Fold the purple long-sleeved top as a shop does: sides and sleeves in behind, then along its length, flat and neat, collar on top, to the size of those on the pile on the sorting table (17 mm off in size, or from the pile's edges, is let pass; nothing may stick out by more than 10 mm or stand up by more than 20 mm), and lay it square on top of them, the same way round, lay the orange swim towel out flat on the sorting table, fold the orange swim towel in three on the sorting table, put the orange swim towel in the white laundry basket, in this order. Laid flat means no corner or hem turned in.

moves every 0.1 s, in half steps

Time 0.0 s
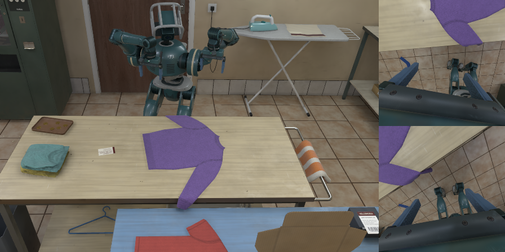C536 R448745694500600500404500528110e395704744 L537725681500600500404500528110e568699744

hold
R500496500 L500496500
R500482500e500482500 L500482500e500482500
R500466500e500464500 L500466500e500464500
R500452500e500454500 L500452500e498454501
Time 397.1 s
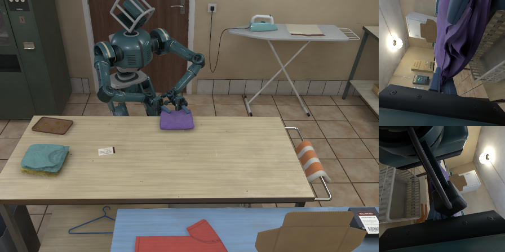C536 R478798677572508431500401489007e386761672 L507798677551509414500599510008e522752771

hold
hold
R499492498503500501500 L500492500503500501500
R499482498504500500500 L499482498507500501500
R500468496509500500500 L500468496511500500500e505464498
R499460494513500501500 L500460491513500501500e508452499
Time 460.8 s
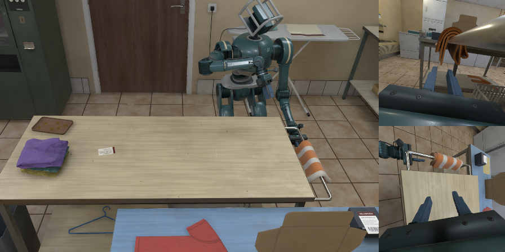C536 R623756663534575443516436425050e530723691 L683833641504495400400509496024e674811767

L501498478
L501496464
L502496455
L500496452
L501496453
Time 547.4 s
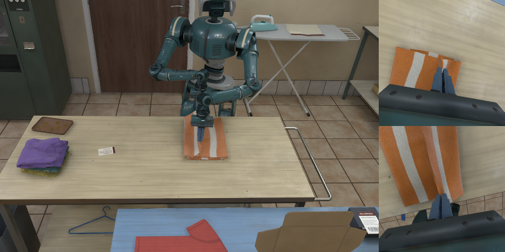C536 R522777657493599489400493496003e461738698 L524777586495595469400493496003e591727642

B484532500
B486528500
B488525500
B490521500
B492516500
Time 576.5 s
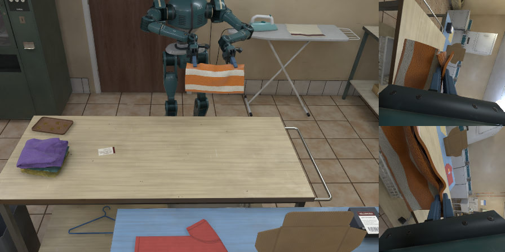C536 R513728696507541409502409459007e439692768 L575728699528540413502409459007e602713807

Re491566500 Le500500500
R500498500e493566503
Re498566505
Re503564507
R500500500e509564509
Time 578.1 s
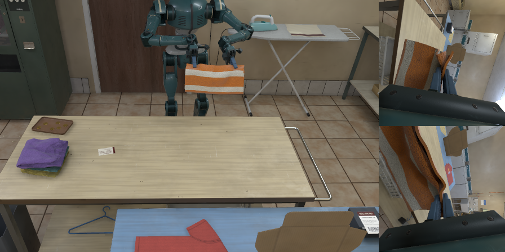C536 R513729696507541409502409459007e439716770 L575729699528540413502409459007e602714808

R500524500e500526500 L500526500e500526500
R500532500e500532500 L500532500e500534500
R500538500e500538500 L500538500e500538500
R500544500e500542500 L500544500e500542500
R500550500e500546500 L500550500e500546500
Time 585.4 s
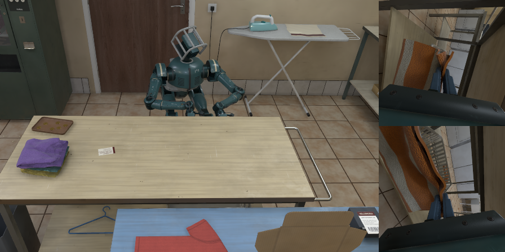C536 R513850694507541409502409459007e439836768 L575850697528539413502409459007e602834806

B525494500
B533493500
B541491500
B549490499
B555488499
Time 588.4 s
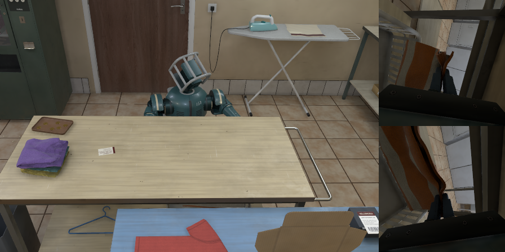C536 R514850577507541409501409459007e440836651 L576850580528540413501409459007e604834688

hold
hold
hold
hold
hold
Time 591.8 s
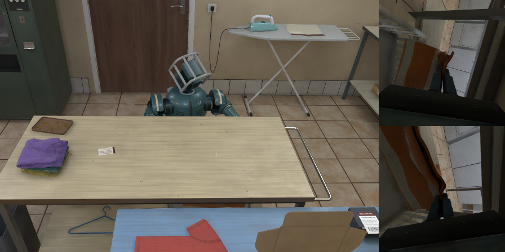C536 R515861575507544410501410456007e442840652 L577861577528542414501410457007e603836688

R508568490 L508570488505500502500e487512495
R504568489505500502500 L504568489507500501500e485512496
R502570490507500501500 L503570492507500501500e481516493
R503570492511500500500 L503568492510500502500
R501572493513500501500 L501572493512500501500
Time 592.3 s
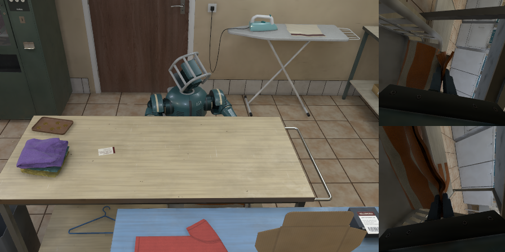C536 R516878573507549413502413451007e446846654 L578877575527547416502413451007e598840686

R501570493513500501500 L499570494513500501500
R499570494513498501500 L499570494513500501500e467508484
R500572496513498501500 L499570494513500501500e464504483
R500568496513500501500 L501566493513500501500
R500556496512500501500 L499556498512500501500
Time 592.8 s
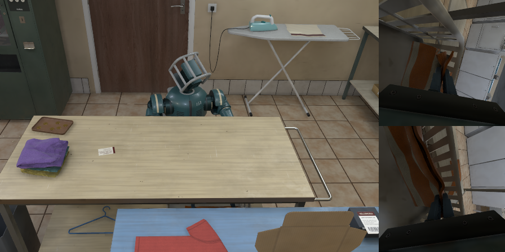C536 R516896571507558419502419442007e451852656 L578896573527557422502419441007e589843683

R501538497509500500500 L499540498507500501500
R500520500 L500520500504500500500
R501508502 L500508500
hold
R500500500 L500500500
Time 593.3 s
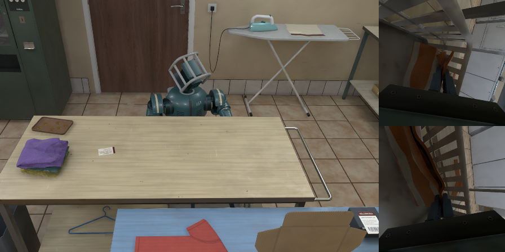C536 R516902571507561421502421439007e453853657 L578902573527560424503421439007e585845682

R500500500503500501500
hold
L501500502
hold
hold
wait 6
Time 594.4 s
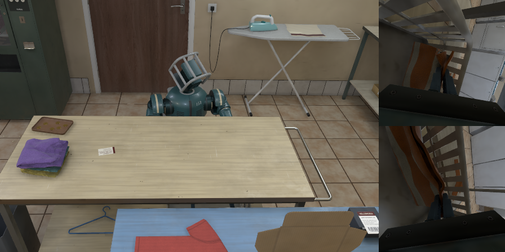C536 R516902571506562421503421438007e453853657 L578902573527560424503421439007e585845682

R499510503504500500500 L499510503504500500500
R500522504509500500500 L500522504509500500500
R500538509515500500500 L500538509515500500500
R499546513520500500500 L499546513520500500500
R500550520522500501500 L497548519522500501500
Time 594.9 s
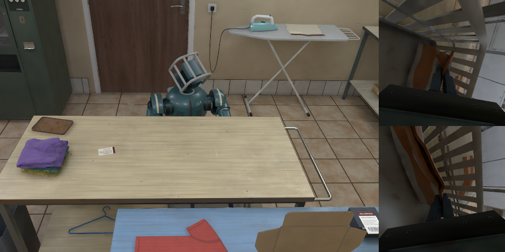C536 R516910573506570429502429430007e455854657 L578910575527568432503429430007e581846681

R500548524523500503500 L497546523522500501500
R498544529525500502500 L499544531522500501500
R499542536524500500500 L499542536522500501500
R498538540522500501500 L500536539522500501500
R499536542522500501500e496504502 L498536540522500501500
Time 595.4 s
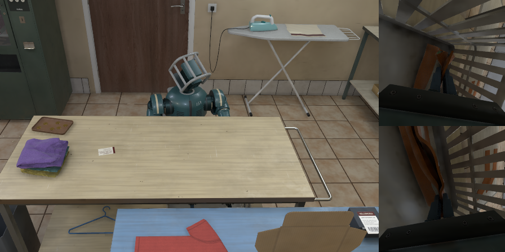C536 R516921582506583444503444417007e457856659 L578921584526580446503444417007e578849682

R499532542522500501500e496504502 L499534542522500501500
R497532543522500501500e499506503 L498534545522500501500
R498534545522500501500 L498532545522500501500
R497534543525500502500 L497534543523500503500
R498532545525500502500 L497532543523498503500
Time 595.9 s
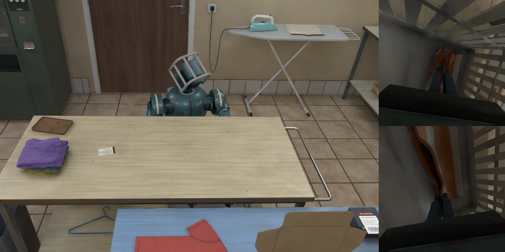C536 R515929592505591460503460409007e457858660 L578929594526589461503459409007e579851683

R497528543522500501500 L497530543522498501500
R497526537518500501500 L498524538520500500500
R498518525513500501500 L499518527513500501500
R500508515 L499508513507500501500
R500502504504500500500
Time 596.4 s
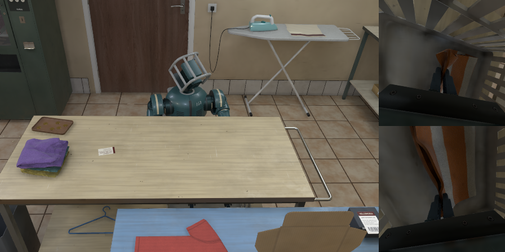C536 R515934600505596472503472404007e458860661 L577934602525593474504473404007e578853684

hold
hold
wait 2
R501500502 L501500502
hold
R499500503
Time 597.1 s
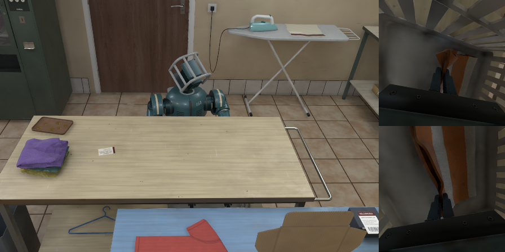C536 R515934600505596473503473404007e458860661 L577934602525593474504472404007e579853684

hold
hold
hold
R499500503500500500528 L499500503502500499528
R500500504503500501500 L500500504504500500500
R499498507507500501500 L499498507506500499500
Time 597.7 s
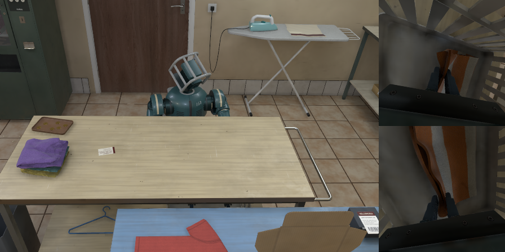C536 R515934601504596473503473404024e457860661 L577934603525594475504474404019e578853684

R500496511511500500500 L500496511509500500500
R500496520512500501500 L499496518512500501500
R501492526512500501500 L498492525513500501500
R499476527512500501500 L499476527511500500500
R496460521509500500500 L500460524509500500500
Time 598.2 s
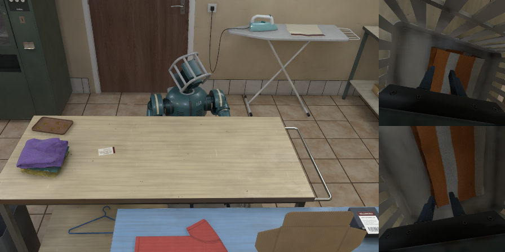C536 R515932606504598483503483402035e456860661 L577932608525596484504483402035e582851684

R499448512500500500500 L501450513500500500500
R500446500491500500500 L500446500491500500500
R500444489484500498500 L501444488484500498500
R501444482479500498500 L501444482480500500500
R501444478478500499500 L501444478478500501500
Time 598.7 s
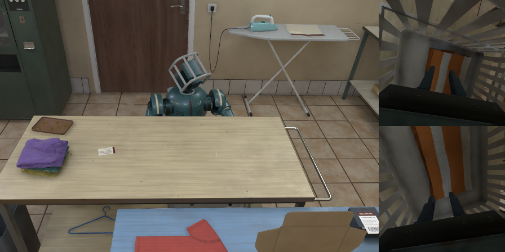C536 R515917605505596474503474404035e449857658 L577917607525594476504474403035e594846686

R501446478478500499500e482478489 L501446478478500499500
R500446476478500499500 L500446476478500499500
R502444475478500499500 L501446478478500499500
R501446478476500500500 L503444477476500500500
R500444476475500498500 L502444475475500498500
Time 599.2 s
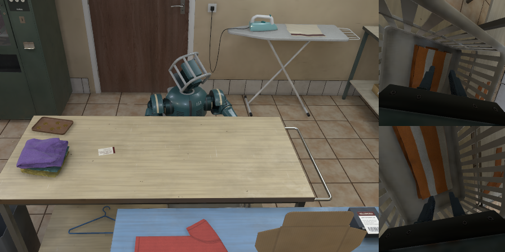C536 R515903599505589454503454411035e445852656 L577903601526586457503454411035e601841688

R500444476475500498500 L500444476475500498500
R501444473476500500500 L500444476475500498500
R501444473476500500500 L501444473476500500500
R502446475475500498500 L501446473476500500500
R500456480479500498500 L502454479480500500500
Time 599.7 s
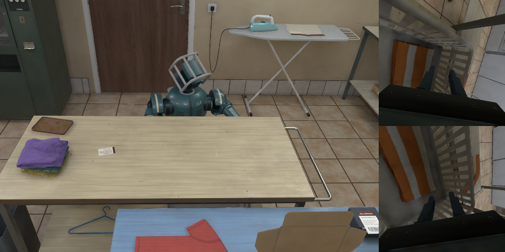C536 R515889593506578438503437422035e442848655 L577890595526576440503438422035e605837690

R502468486487500499500 L502468484485500500500
R500484491493500499500 L500484491
L501496497497500499500
hold
hold
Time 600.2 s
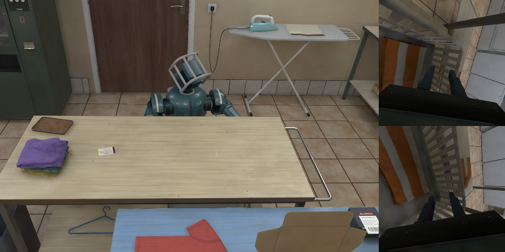C536 R516884590507572431503431428035e442847654 L578884592527570433503430428035e605836690

hold
hold
R501488497496500500525 L499488498496500500525
R500474496489500500500 L500474496491500500500
R500456491485500500500 L500456491484500498500
R500448489480500500500 L500448489479500498500
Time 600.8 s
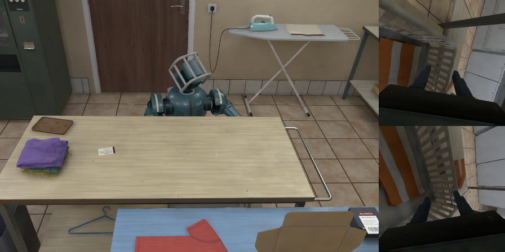C536 R516877589507566425503425434060e441846654 L578878591527564428502425434058e607835691

R499440487478500499500e494476492 L500442489478500499500
R500444489478502499500e495480494 L501442488478500499500
R500452491482500499500 L500450491482500499500
R501466493487500499500 L499464494487500499500
R500480496 L500482496
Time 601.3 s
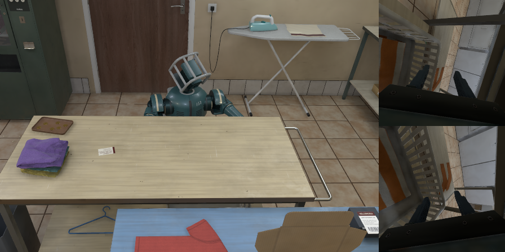C536 R516865586507553416502415447060e440842653 L578865589527551419502415447060e609833692

hold
L500500500
hold
B499500500
B495501500
B488502500
B478504500
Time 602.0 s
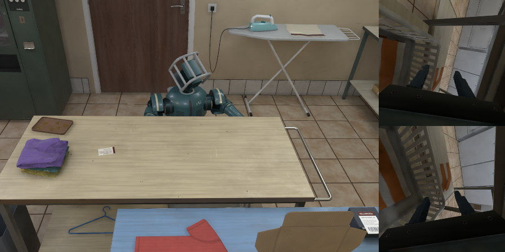C536 R516865588507553416502415447060e440842655 L578865591527551419502415447060e609833694

B469505500
B460507500
B453508500
B447509500
B441510500
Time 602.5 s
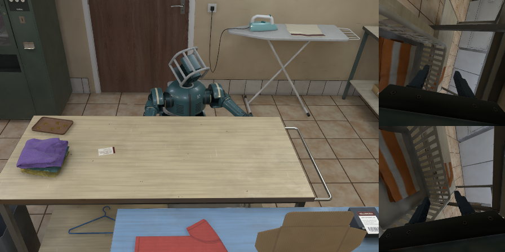C536 R515865607507553416502415447060e439842677 L577865610527551419502415447060e608833716

B436511500
B432512500
B430512500
B429512500
B430512500
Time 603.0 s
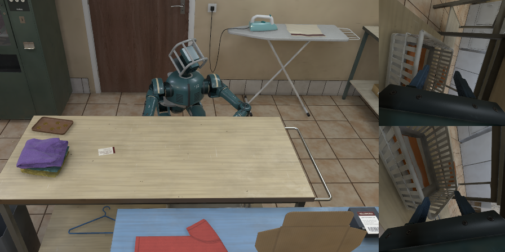C536 R513865643507553415502415447060e437842713 L575865645527551419502415447060e606833752

B431512500
B433512500
B436511500
B441510500
B447509500
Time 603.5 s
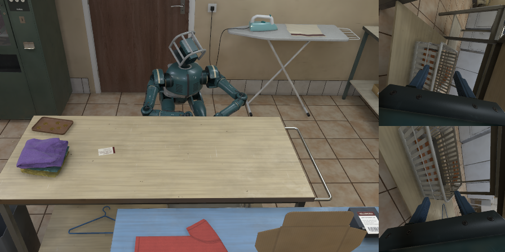C536 R511865682507553415502415447060e436842748 L573865684527551419502415447060e605833787

B454508500
B461507500
B470506500
B479504500
B488502500
